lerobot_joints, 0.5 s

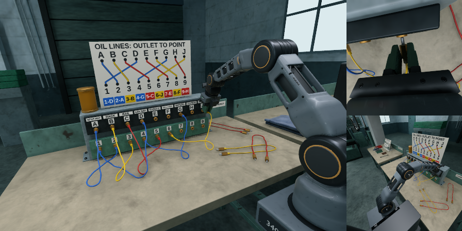R joints 96 37 77 4 42 -8, 5 -617 174, 0 -43 -90, -100 0 0, 15. Torso joints 499. Base. Camera 550 180 452, -38 -88 -30, -91 41 -5
{"j1.pos": 95.8, "j2.pos": 36.5, "j3.pos": 76.7, "j4.pos": 3.6, "j5.pos": 41.6, "j6.pos": -7.9, "grip.pos": 16, "t1.pos": 498.9, "forward.pos": 0.0, "left.pos": 0.0, "turn_left.pos": 0.0}

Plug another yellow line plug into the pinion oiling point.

{"j1.pos": 95.6, "j2.pos": 39.2, "j3.pos": 72.3, "j4.pos": 3.4, "j5.pos": 43.4, "j6.pos": -7.4, "grip.pos": 0, "t1.pos": 499.0, "forward.pos": 0.0, "left.pos": 0.0, "turn_left.pos": 0.0}
